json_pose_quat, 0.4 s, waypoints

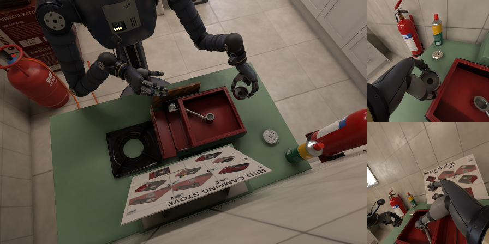R 425 37 310, 34 88 -33, 91 -22 36, 96, tips 15 -12 123, 24 105 124, 6 106 125, -10 40 66, -21 39 60. L 510 375 147, 28 -27 -92, -70 -72 -1, 61, tips 15 -8 125, 24 -84 125, 7 -84 125, -10 -42 56, -22 -41 51. Base. Camera 821 -62 902, -35 16 -92, 41 91 1
{"right": {"position": [0.425, 0.037, 0.310], "rotation": [0.227, -0.569, -0.583, -0.533], "gripper": 0.096, "thumb": [0.015, -0.012, 0.123], "index": [0.024, 0.105, 0.124], "middle": [0.006, 0.106, 0.125], "ring": [-0.010, 0.040, 0.066], "little": [-0.021, 0.039, 0.060]}, "left": {"position": [0.510, 0.375, 0.147], "rotation": [0.071, 0.908, -0.370, 0.183], "gripper": 0.061, "thumb": [0.015, -0.008, 0.125], "index": [0.024, -0.084, 0.125], "middle": [0.007, -0.084, 0.125], "ring": [-0.010, -0.042, 0.056], "little": [-0.022, -0.041, 0.051]}, "base": [0.000, 0.000, 0.000]}

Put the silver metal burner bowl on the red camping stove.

{"right": {"ring": [-0.010, 0.041, 0.066], "little": [-0.022, 0.039, 0.059]}, "left": {"position": [0.523, 0.283, 0.150], "rotation": [0.097, 0.863, -0.465, 0.170], "gripper": 0.047, "thumb": [0.015, -0.026, 0.124], "index": [0.023, -0.075, 0.125], "middle": [0.006, -0.076, 0.124], "ring": [-0.010, -0.043, 0.056], "little": [-0.021, -0.041, 0.052]}}
